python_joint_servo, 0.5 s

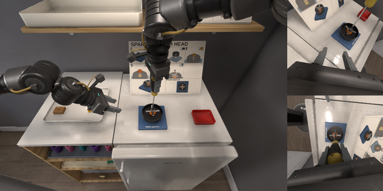R joints 127 -14 -126 79 -51 43 -113, 522 55 228, 0 0 -100, 86 51 0, 33. L joints 73 62 -77 134 -53 -19 -78, 472 216 126, 43 -51 -74, -76 -65 0, 50. Torso joints 742. Base. Head 12 46. Camera 128 17 588, 67 14 -72, 21 -98 0
right.servo_j([2.215, -0.241, -2.192, 1.384, -0.882, 0.749, -1.977])
right.gripper.move(0.033)
left.servo_j([1.276, 1.086, -1.336, 2.339, -0.924, -0.335, -1.362])
left.gripper.move(0.050)
torso.move(0.742)
base.move(0.000, 0.000, 0.000)
head.move(0.208, 0.811)

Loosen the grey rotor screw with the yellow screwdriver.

right.servo_j([2.148, -0.217, -2.055, 1.331, -1.093, 0.686, -1.339])
right.gripper.move(0.000)
head.move(0.206, 0.811)
